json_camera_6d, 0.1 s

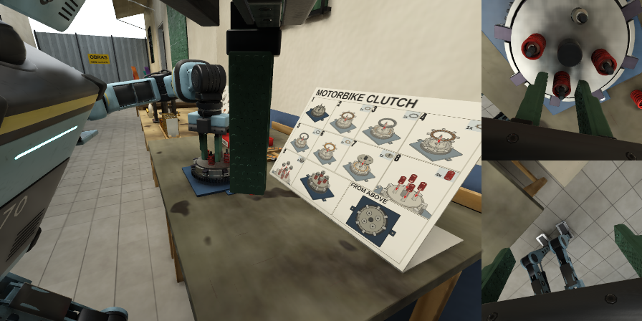R -4 29 76, -1 93 36, -14 36 -92, 110. L -85 -13 650, -2 93 37, 94 14 -32, 31. Base. Camera 307, 1 -93 -36
{"right": {"position": [-0.004, 0.029, 0.076], "rotation": [0.990, 0.062, -0.129, -0.143, 0.359, -0.922], "gripper": 0.110}, "left": {"position": [-0.085, -0.013, 0.650], "rotation": [0.348, -0.338, 0.874, 0.938, 0.142, -0.317], "gripper": 0.031}, "base": [0.000, 0.000, 0.000]}

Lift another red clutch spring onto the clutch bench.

{"right": {"position": [-0.005, 0.028, 0.076], "rotation": [0.990, 0.062, -0.129, -0.143, 0.359, -0.922], "gripper": 0.110}, "left": {"position": [-0.085, -0.013, 0.650], "rotation": [0.347, -0.338, 0.874, 0.938, 0.142, -0.317], "gripper": 0.007}, "base": [0.000, 0.000, 0.000]}
